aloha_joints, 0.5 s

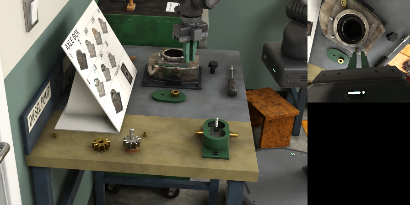R joints -30 40 85 1 56 94, 526 202 950, -1 1 -100, -90 -44 1, 13. Torso joints 475. Base. Camera 779 1697 1608, -8 -87 -48, -100 8 2
[-0.526, 0.692, 1.477, 0.019, 0.976, 1.632, 0.12, 0.475, 0.000, 0.000, 0.000]

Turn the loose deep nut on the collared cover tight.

[-0.547, 0.685, 1.493, 0.000, 0.966, 1.666, 0.12, 0.475, 0.000, -0.001, -0.003]
